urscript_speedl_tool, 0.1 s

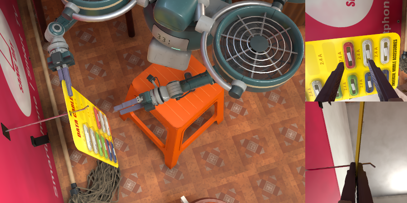R -250 1223 502, 26 4 -96, 94 -22 25, 2. L -96 1481 538, -91 34 -24, 32 94 11, 53. Camera 2045, 2 93 36, 100 -2 0

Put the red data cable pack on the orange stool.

speedl(in_tool([0.000, 0.000, 0.000, 0.00, 0.00, 0.00]), a=5) # right
rq_move(253) # right
speedl(in_tool([-0.018, -0.039, 0.089, 0.33, 0.00, 0.01]), a=5) # left
rq_move(87) # left
